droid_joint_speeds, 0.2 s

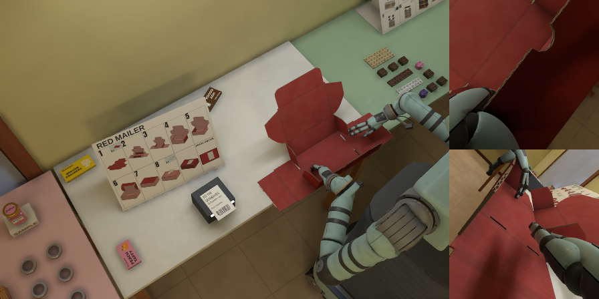R joints 2 19 -2 100 86 -84 -40, 387 -194 782, 11 20 -97, 43 87 23, 23, tips 46 88 62, 22 121 82, 4 127 87. L joints 11 31 -50 117 14 -78 72, 360 93 788, 12 -1 -99, -96 25 -11, 81, tips 14 6 103, 18 -89 104, 4 -90 105. Torso joints 297. Base. Camera 6 855 2404, 38 -31 -87, -66 -76 -1

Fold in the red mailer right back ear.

[-0.60, 0.13, 0.21, 0.43, 0.16, 0.06, -0.13, 0.70, 0.000, 0.000, 0.000, 0.000, 0.000, 0.000, 0.001, 0.005, -0.004, 0.00, 0.00, 0.00, -0.01, -0.01, 0.01, 0.00, 0.15, 0.000, 0.000, 0.000, 0.000, 0.000, 0.000, 0.000, 0.005, -0.002, 0.002, 0.000, 0.000, 0.00]
